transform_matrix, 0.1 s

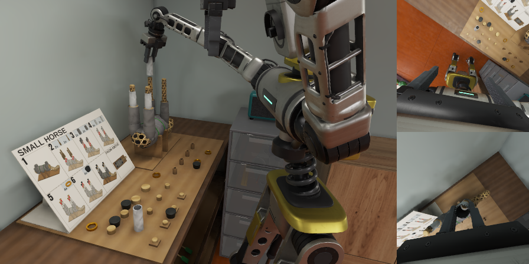R 491 -633 443, 27 -25 -93, -68 -74 0, 29. L 274 56 582, 0 0 -100, 0 -100 0, 110. Base. Camera 333 674 648, -6 -92 -40, -100 5 3
right matrix: 0.684 -0.677 0.272 0.491 -0.628 -0.736 -0.252 -0.633 0.371 0.002 -0.929 0.443; gripper: 0.029
left matrix: 1.000 0.000 0.000 0.274 0.000 -1.000 -0.002 0.056 0.000 0.002 -1.000 0.582; gripper: 0.110
base: 0.000 0.000 0.000

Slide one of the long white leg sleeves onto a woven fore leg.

right matrix: 0.683 -0.677 0.273 0.492 -0.628 -0.736 -0.252 -0.633 0.372 0.001 -0.928 0.439; gripper: 0.027
